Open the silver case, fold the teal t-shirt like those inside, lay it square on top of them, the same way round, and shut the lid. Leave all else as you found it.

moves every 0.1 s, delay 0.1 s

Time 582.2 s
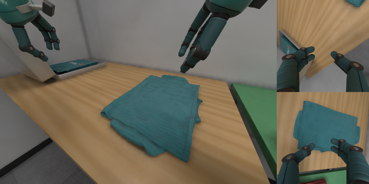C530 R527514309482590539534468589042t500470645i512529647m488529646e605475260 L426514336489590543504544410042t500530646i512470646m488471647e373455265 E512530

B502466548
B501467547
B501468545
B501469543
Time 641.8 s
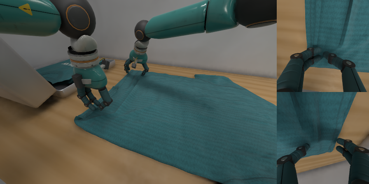C535 R493561386482589543405473515072t500455645i512544647m488544647e559493314 L468559311494600506594508466003t500509643i512489645m488489645e420489254 E475535

L510501511499499498500t500496498i500504499m500504499
L509501511499499498500t500488494i500510496m500510496
L510501511t500505502i500498501m500498501
L509501510m500495503
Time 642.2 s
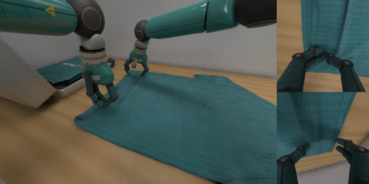C535 R493561386482589543405473515072t500455645i512544647m488544647e559493314 L472559315496600505594505467000t500503641i512494644m488494644e426489257 E475535

L507501508i500494503
L504502506
Rt500498501 L502505503
L501507501
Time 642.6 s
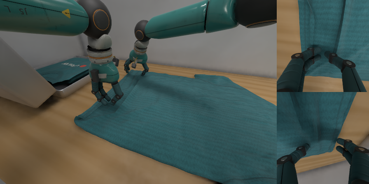C535 R493561386482589543405473515072t500455645i512544647m488544647e559493314 L475560318496600505594505467008t500513645i512488646m488488647e430490258 E475535

L500509500
Rt500498500 L500508500
L500505500
hold
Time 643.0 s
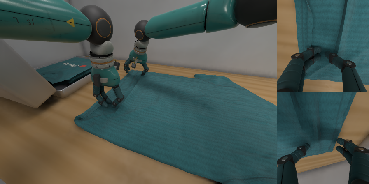C535 R493561386482589543405473515072t500455646i512544647m488544647e559493314 L475563318496600505594505467008t500513645i512488646m488488647e430491258 E475535

hold
hold
hold
hold
L499499501
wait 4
L500501500
Rt500497500 L500502500
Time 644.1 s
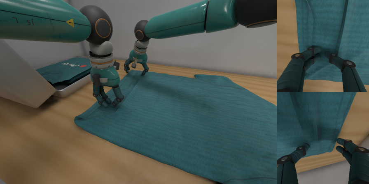C535 R493561386482589543405473515072t500455646i512544647m488544647e559493314 L474563318496600505594505467008t500513645i512488646m488488647e430491258 E475535

hold
Rt500497499 L500502501
hold
L500502500
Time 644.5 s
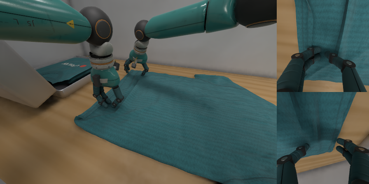C535 R493561386482589543405473515072t500455645i512544647m488544647e559493314 L474563318496600505594505467008t500513645i512488646m488488647e431491258 E475535

Rt500498500
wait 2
Lt500506501i500495500m500495500
Rt500499501 L500501500t500517500i500486500m500485500
Lt500528500i500479500m500477500
Lt500538498i500474500m500473500
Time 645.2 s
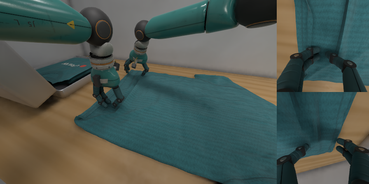C535 R493561386482589543405473515072t500454645i512544647m488544647e559493314 L474563318496600505594505467023t500520645i512481647m488480647e431491258 E475535

Lt500543495i500472500m500473500
Lt500538493i500476499m500477499
Lt500526494i500486499m500487499
Lt500511498i500495500m500495500
